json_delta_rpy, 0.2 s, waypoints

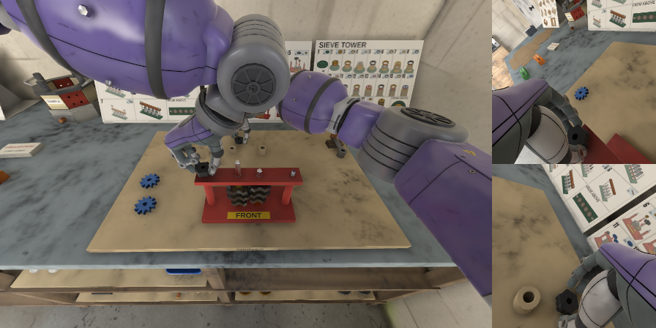R 686 22 41, 0 0 -100, 74 67 0, 40, tips 15 19 124, 23 74 126, 6 74 125, -10 40 66. L 429 85 156, 0 -1 -100, -32 -95 1, 24, tips 14 -28 124, 23 -67 125, 6 -67 125, -10 -43 55. Base. Head 0 45. Camera 187 0 407, 71 0 -71, 0 -100 0

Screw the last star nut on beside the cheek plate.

{"right": {"position": {"x": 0.0, "y": 0.0, "z": -8.0}, "rotation": {"roll": 0.0, "pitch": -0.1, "yaw": 0.0}, "grip": 0.19, "thumb": {"thumb_x": 0.0, "thumb_y": 12.0, "thumb_z": 0.0}, "index": {"index_x": 0.0, "index_y": -12.0, "index_z": 0.0}, "middle": {"middle_x": 0.0, "middle_y": -12.0, "middle_z": 0.0}, "ring": {"ring_x": 0.0, "ring_y": -0.1, "ring_z": -0.8}}, "left": {"position": {"x": -0.5, "y": -0.6, "z": -2.3}, "rotation": {"roll": -0.1, "pitch": 0.0, "yaw": 0.0}, "grip": 0.09, "thumb": {"thumb_x": 3.9, "thumb_y": -25.0, "thumb_z": -9.0}, "index": {"index_x": -1.7, "index_y": 13.1, "index_z": -3.9}, "middle": {"middle_x": -0.8, "middle_y": 11.9, "middle_z": -4.5}, "ring": {"ring_x": 0.0, "ring_y": 0.8, "ring_z": 0.5}}, "base": {"forward": 0.0, "left": -0.1, "turn_left": 0.0}}
